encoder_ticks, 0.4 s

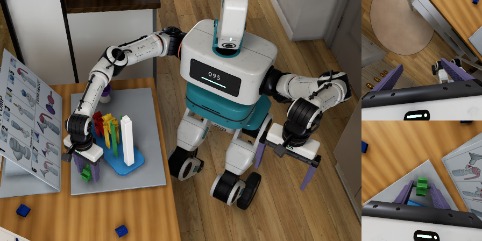R joints 108 15 -120 39 121 -88 22, 633 -220 47, 0 0 -100, -4 -100 0, 56. L joints -32 146 46 55 130 -112 10, 473 371 305, 0 0 -100, 0 -100 0, 128. Torso joints 195. Base. Camera 1254 446 1352, -58 -30 -76, -50 86 4
3277,2214,678,2493,3420,1046,2297,56,1685,3708,2567,2671,3524,769,2161,128,195,0,0,2048

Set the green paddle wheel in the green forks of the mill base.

3342,2210,733,2430,3396,923,2097,51,1685,3708,2567,2671,3524,769,2161,128,195,0,0,2048
